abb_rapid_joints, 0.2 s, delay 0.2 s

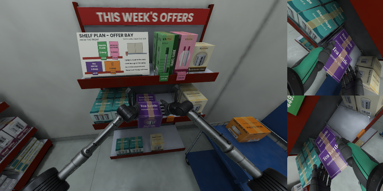R joints 25 33 -34 106 39 -57 115, 538 -55 996, 28 89 -36, 64 -45 -62, 31, tips 55 104 74, 26 145 96, 4 154 101, -18 145 97, -40 123 85. L joints 24 18 -40 107 12 -65 133, 529 -26 994, 43 -82 -37, -56 -56 61, 30, tips 56 -104 75, 26 -143 97, 3 -153 102, -18 -146 96, -40 -124 84. Torso joints 356. Base. Head 0 36. Camera 101 0 1427, 79 0 -61, 0 -100 0
T_ROB_R: MoveAbsJ [24.9,33.1,-33.8,106.4,38.6,-56.6,115.0], vmax, fine, tool0;
T_ROB_R: g_MoveTo 30.7;
T_ROB_R: Set_thumb [55.5,103.7,73.9];
T_ROB_R: Set_index [26.2,144.7,95.5];
T_ROB_R: Set_middle [4.0,154.1,101.0];
T_ROB_R: Set_ring [-18.0,145.3,97.3];
T_ROB_R: Set_little [-39.6,122.7,85.0];
T_ROB_L: MoveAbsJ [24.3,18.1,-40.2,106.9,12.3,-65.4,132.7], vmax, fine, tool0;
T_ROB_L: g_MoveTo 29.6;
T_ROB_L: Set_thumb [55.8,-103.6,74.9];
T_ROB_L: Set_index [26.3,-143.2,97.0];
T_ROB_L: Set_middle [3.5,-153.1,101.8];
T_ROB_L: Set_ring [-18.4,-145.6,96.5];
T_ROB_L: Set_little [-40.5,-123.7,84.5];
Set_torso [355.9];
Set_base [0.0,0.0,0.0];
Set_head [0.1,35.9];

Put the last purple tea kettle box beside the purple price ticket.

T_ROB_R: MoveAbsJ [32.3,27.3,-35.4,94.0,42.4,-54.1,109.0], vmax, fine, tool0;
T_ROB_R: g_MoveTo 26.9;
T_ROB_R: Set_thumb [56.0,103.7,74.4];
T_ROB_R: Set_index [29.4,138.7,101.6];
T_ROB_R: Set_middle [5.0,152.0,103.8];
T_ROB_R: Set_ring [-19.0,142.1,100.3];
T_ROB_R: Set_little [-38.6,119.3,88.7];
T_ROB_L: MoveAbsJ [30.9,15.9,-39.7,95.8,17.8,-59.5,128.8], vmax, fine, tool0;
T_ROB_L: g_MoveTo 13.9;
T_ROB_L: Set_thumb [55.8,-104.0,75.1];
T_ROB_L: Set_index [28.0,-138.5,101.9];
T_ROB_L: Set_middle [5.6,-147.4,108.5];
T_ROB_L: Set_ring [-17.4,-142.5,99.7];
T_ROB_L: Set_little [-40.4,-120.5,88.2];
